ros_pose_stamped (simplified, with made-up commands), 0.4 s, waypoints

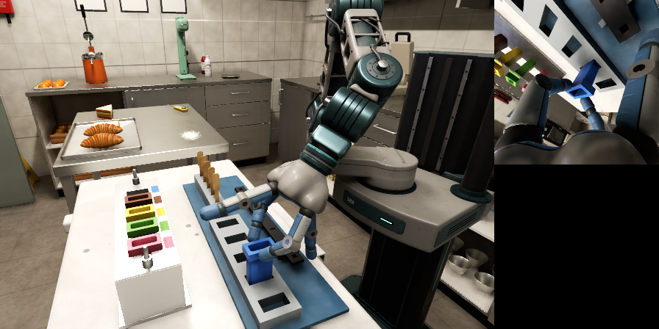R 539 86 962, 58 -9 -81, 16 99 0, 28, tips 0 -23 158, 124 0 138, 0 23 158, -124 0 138. Base. Camera 776 420 1297, -48 -77 -41, -85 53 0
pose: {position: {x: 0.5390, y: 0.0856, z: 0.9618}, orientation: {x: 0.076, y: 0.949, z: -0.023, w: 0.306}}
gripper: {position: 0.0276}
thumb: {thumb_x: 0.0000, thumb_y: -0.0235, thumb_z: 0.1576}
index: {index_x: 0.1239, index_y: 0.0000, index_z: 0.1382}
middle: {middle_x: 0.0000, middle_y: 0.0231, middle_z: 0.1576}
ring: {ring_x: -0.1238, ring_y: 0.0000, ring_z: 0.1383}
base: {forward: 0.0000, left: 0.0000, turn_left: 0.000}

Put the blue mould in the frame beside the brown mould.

pose: {position: {x: 0.5391, y: 0.0856, z: 0.9719}, orientation: {x: 0.076, y: 0.949, z: -0.023, w: 0.305}}
gripper: {position: 0.0108}
thumb: {thumb_x: 0.0000, thumb_y: -0.0127, thumb_z: 0.1530}
index: {index_x: 0.1131, index_y: 0.0000, index_z: 0.1467}
middle: {middle_x: 0.0000, middle_y: 0.0086, middle_z: 0.1501}
ring: {ring_x: -0.1130, ring_y: 0.0000, ring_z: 0.1468}
